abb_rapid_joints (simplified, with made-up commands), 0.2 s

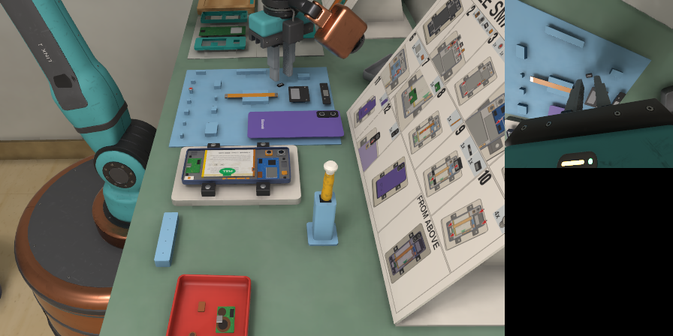R joints -10 -22 126 0 76 46, 416 64 897, 0 0 -100, 58 82 0, 20. Camera 679 -702 1364, -30 69 -66, 93 37 -3
MoveAbsJ [-10.3,-22.2,126.0,-0.1,76.2,45.6], v10, fine, tool0;
g_MoveTo 20.2;

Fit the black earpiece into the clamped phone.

MoveAbsJ [-10.2,-22.2,126.3,0.2,75.7,45.7], v20, fine, tool0;
